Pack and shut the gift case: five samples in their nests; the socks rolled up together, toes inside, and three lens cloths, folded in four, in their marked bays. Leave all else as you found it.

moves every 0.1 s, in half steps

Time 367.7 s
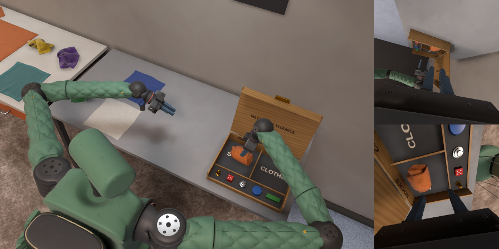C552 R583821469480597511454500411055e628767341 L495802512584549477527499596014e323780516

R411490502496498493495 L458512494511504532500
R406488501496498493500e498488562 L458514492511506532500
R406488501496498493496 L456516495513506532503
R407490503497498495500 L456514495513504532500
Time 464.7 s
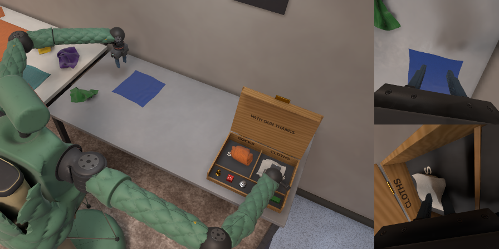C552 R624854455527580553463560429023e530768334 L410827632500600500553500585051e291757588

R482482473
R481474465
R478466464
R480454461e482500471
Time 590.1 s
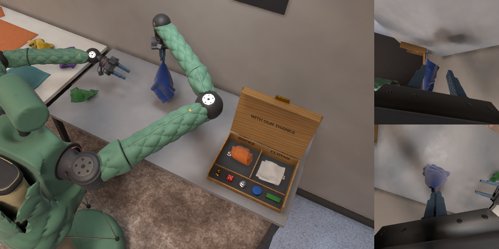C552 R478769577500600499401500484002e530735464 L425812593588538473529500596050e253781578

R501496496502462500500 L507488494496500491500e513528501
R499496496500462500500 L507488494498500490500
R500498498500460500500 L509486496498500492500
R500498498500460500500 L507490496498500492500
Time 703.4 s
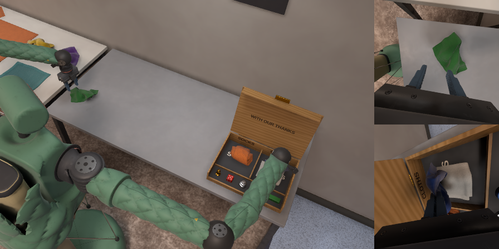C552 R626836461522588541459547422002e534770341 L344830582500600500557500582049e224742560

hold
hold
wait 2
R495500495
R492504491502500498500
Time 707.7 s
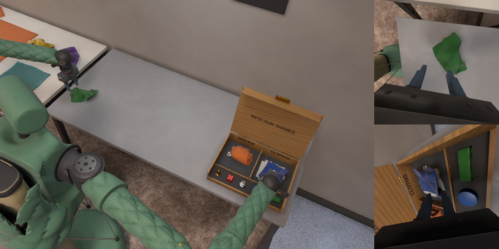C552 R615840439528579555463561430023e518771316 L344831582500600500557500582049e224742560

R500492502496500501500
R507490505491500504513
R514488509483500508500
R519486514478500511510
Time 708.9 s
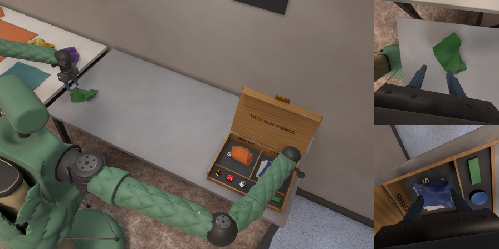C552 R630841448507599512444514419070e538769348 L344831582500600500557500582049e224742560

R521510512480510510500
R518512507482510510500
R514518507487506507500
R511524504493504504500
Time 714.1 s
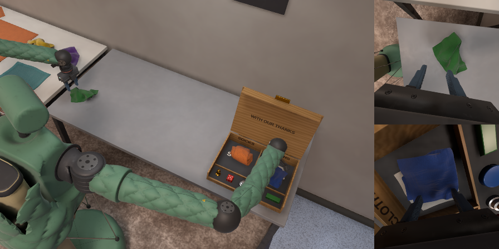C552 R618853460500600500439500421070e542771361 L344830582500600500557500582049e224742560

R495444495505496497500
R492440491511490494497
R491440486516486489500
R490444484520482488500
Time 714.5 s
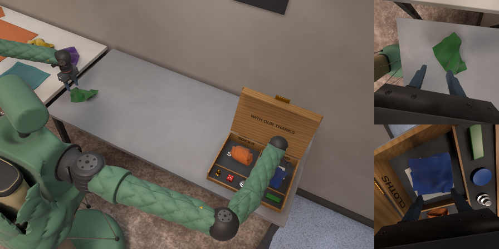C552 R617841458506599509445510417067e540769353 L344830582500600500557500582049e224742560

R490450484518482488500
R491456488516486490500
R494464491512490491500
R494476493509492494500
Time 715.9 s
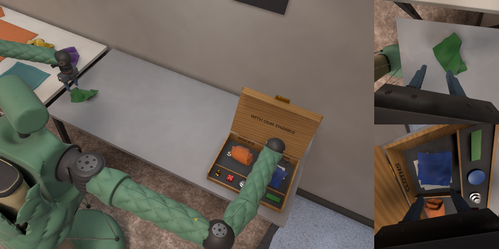C552 R611832457511597521458523412064e534768341 L344832582500600500557500582049e223743560

R427474523496492501500e502504502 L490516500500504500500
R416468528494490501500e505500503 L490518502500506500500
R412470530494490501497e504502507 L490520502500506500497e502518508
R409470533494490501500 L490522500
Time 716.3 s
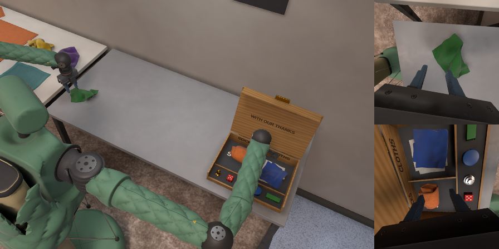C552 R594826463509598518463520409061e533769340 L342836582500600499561501580046e223745560

R409470533494490501500 L490522500500504500500
R411474533494488501500 L490522502502506498500
R411474535494488501500 L490520502
R410478537494488501500 L490520500500504500500
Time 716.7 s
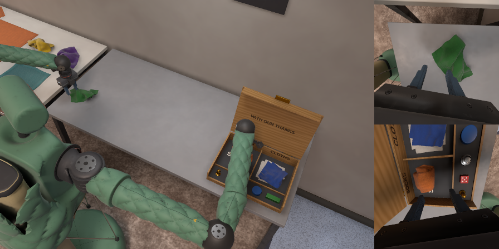C552 R576821471507599514471515406061e534768341 L340841583501600500563500578046e221749559

R410480537494488501497 L490518500500504500500
R410486541494482501500 L492514500500504500500
R411488545496476501500 L494510501500504500497
R411490545498472500500 L496508501
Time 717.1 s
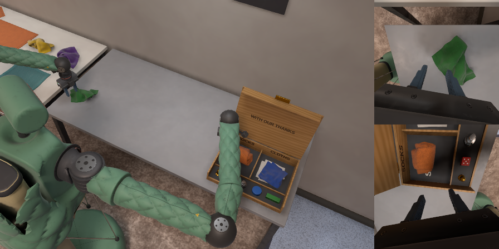C552 R558819480506599511485512402058e537768347 L339844583500600500565500576043e221750559

R412492547498472500500 L496506499500502500500
R414496548496474501500 L494506499
R414498550496474501500 L494506499500502500500
R414500550496472501497 L494506501
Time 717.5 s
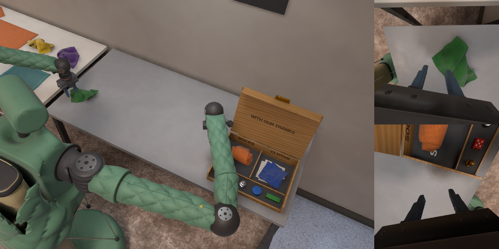C552 R540819490503599510504509401058e541768357 L339846583500600499566500575043e221751559

R414500550498472500500e523496571 L496506499500502500500e509502506
R414500550498474500500 L496506499e503512505
R410496551498474498500 L496504499502504500500
R409498552496472499500 L494506499
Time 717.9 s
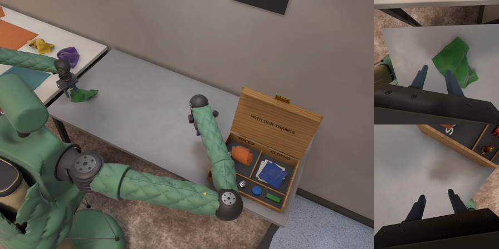C552 R522819501502600508523507403055e545767370 L338847583500600500568500574043e220752559

R414500550496472501500 L496506499500502498500
R416500550496474501500 L496504501
R414500550496474501497 L496504501
R414500550498472500500 L496504499
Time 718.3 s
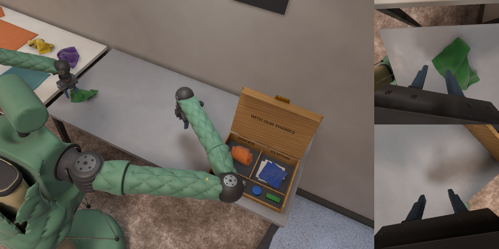C552 R505820512501600505542504409053e548767388 L338849584500600500568500573043e220753559

R414500550498472500500 L498504498
R416500548498474500500 L498504498
R416500548496474501500e498498607 L498504498
R416500550496474501500e496494607 L498502498
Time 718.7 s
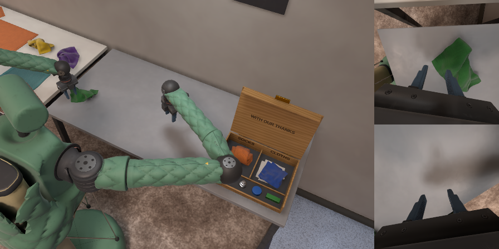C552 R488821522500600503559502419052e549767407 L337850584501600500568500573043e220754559

R416500550498474498500e492496608 L498502498
R418502550498474498497e486504611 L498502498
R419504551498472500500e480504612 L498502498e514492509
R421506551498472500500e478502609 L498502498e512500508
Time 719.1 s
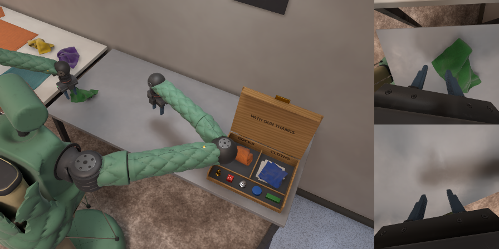C552 R473822532500600501572500430049e546766429 L337851584501600500568500573043e220753559

R423508551498472500500e473506608 L498504498e512508508
R422504555500470500500e467506605 L500500498e510504508
R420508557500468500500e463508608 L500502498
R424510557500468500500e463510599 L499502496
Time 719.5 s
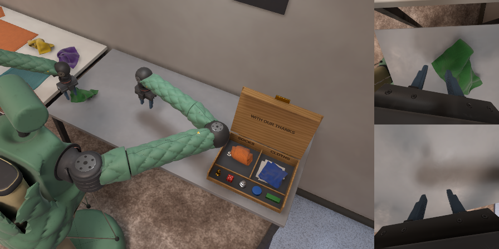C552 R454824546500600499587499450049e540766450 L337853584501600500568500573043e220754559

R424510557500468502497e459510596 L500500498
R426510556502468502497 L500500498
R424512557502466500500 L499500496
R424512557500468500500 L499500496
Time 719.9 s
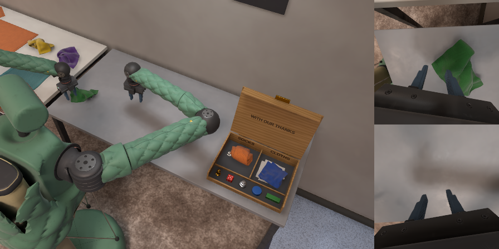C552 R440827556500600500595500469046e531768469 L337853584501600500568500573043e220755559

R424514559500468502500 L500500498
R428512558502468502500 L500502498
R426512558502468500500e439510582 L502500498
R426512556502468500500e435506581 L501500496
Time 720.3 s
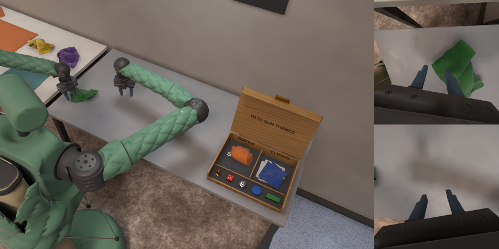C552 R425830569500600499600500491046e520770486 L336854584501600499568500573043e220755559

R424512557500468500500 L502500498
R426512556500468500500 L500502498
R424512559502466502497 L500500498
R424512559502466502500 L501500496
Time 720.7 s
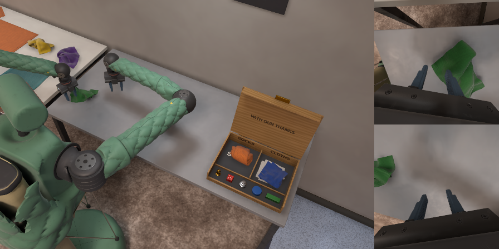C552 R407833583500600500598500519044e506771502 L336855584501600499568500573043e220755559

R428512556502468500500 L501500496
R428512556502470500500 L502500498
R426512556500470500500 L500502498
R431510553500470500500
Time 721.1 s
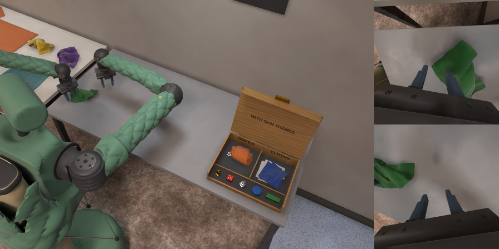C552 R391837596500600499592500540043e490773514 L336856584501600500568500573043e220755560

R436510548502472502500 L502500498
R447508540502476502500
R456504534502480502500 L502498498
R468502525502486500500
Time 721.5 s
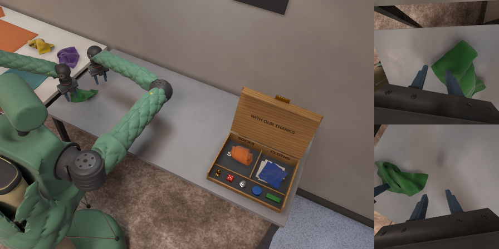C552 R380839605500600499584501555043e478775522 L336856584501600500568500573043e221755560

R477500517502490500500
R487498507 L501498496
hold
hold
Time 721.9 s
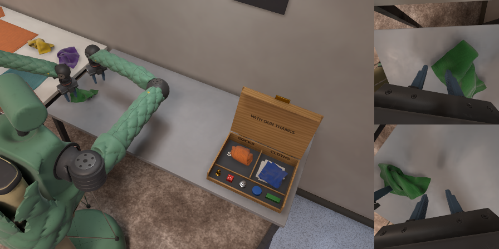C552 R378839606500600500582500557043e474775524 L336857584501600500568500573043e221756560

hold
hold
R502498498
R503498495
hold
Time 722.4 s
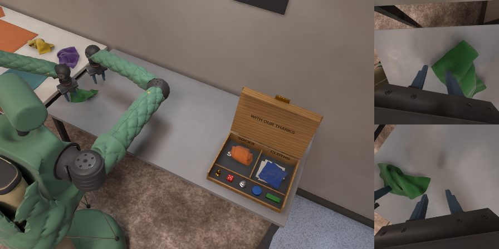C552 R378839606500600500582500557043e474775524 L336857584501600500568500573043e221756560

R503496495
hold
hold
L502502498
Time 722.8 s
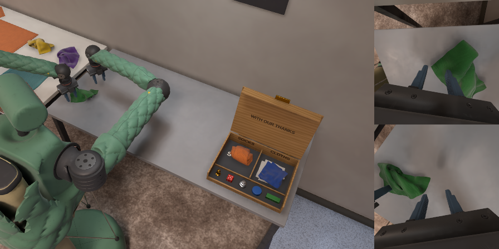C552 R378839606500600500582500557043e474775523 L336857584501600500568500573043e221756560

L502506498
L502510498
L502510498e510520508
L501510496e507526507
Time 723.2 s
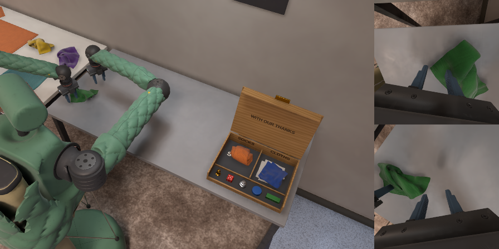C552 R378839606500600500582500557043e474775523 L336859584501600500568500573043e221757560

L499510496e505526505
L502508498e507518507
L502506498
L502504498
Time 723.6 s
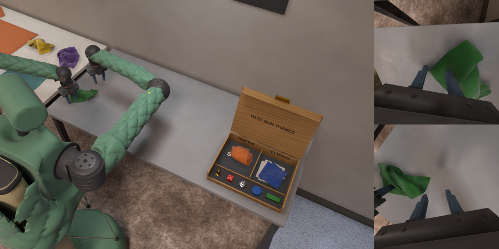C552 R378839606500600500582500557043e474775523 L337861584501600500568500573043e221760560

L499502496
L499502496
hold
hold
L501502496500500502495
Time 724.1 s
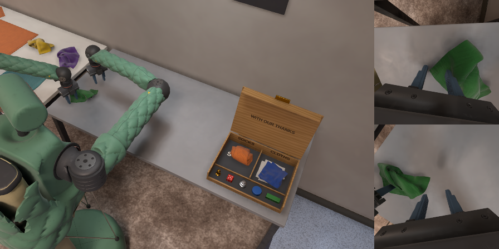C552 R378839606500600500582500557043e474775523 L336861584501600500568499573043e221761560

hold
hold
L500502498498500500500
L499502496498500500495
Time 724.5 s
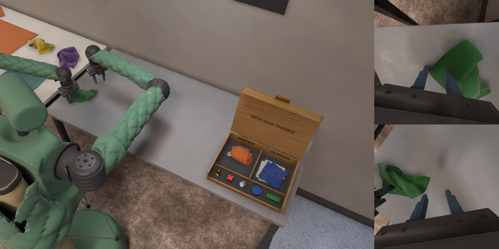C552 R378839606500600500582500557043e474775523 L337861584501600500568499573033e221760560

L499502496
hold
hold
L499502496498500500496
hold
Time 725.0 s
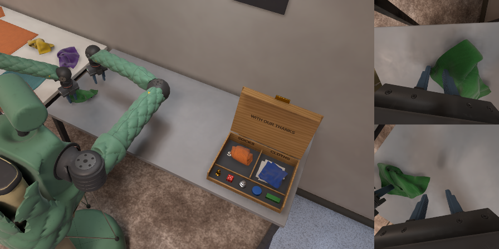C552 R378839606500600500582500557043e474775523 L337861584501600500568499573029e221761560

hold
hold
L499502496500500502496
hold
hold
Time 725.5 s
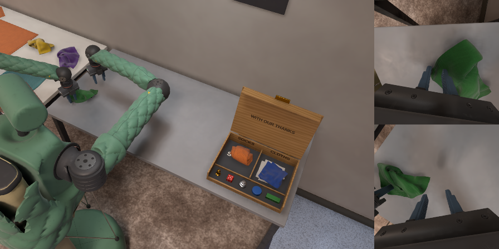C552 R378839606500600500582500557043e474775523 L337861584501600500568499573025e221761560

hold
L499502496498500500496
hold
hold
hold
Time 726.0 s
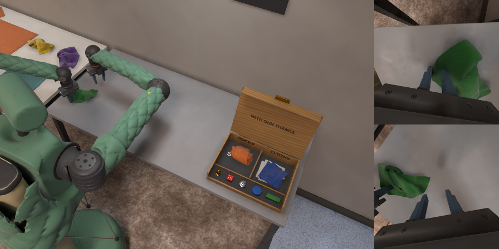C552 R378839606500600500582500557043e474775523 L337861584501600500568499573022e221761560

L499502496500500500496
hold
hold
hold
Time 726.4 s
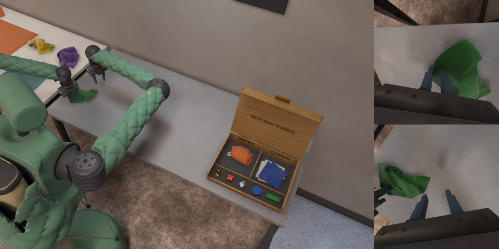C552 R378839606500600500582500557043e474775523 L337861584501600500568499573018e221761560

L499502496498500502495
hold
hold
hold
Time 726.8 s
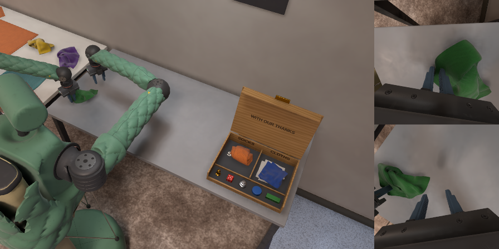C552 R378839606500600500582500557043e474775523 L337861584500600500568500573013e221761561

L499502496500500500493
L499502496500500500493
L499502496500500500495
hold
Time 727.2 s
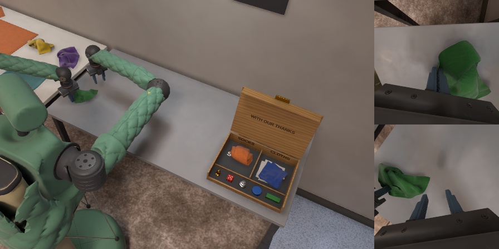C552 R378839606500600500582500557043e474775523 L337861584501600500568499573003e221761560

hold
hold
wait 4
R496502499 L499500496500500500500
R490510500 L499498496504500497500
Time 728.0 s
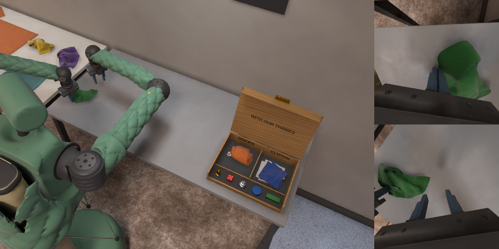C552 R378839606500600500582500557043e474775524 L336861584501600500568499573002e221761560

R480518502 L502494498507500494500
R474522503 L502490498509500492500
R468530505 L499488496510500490500
R470536504 L499488496514500487500
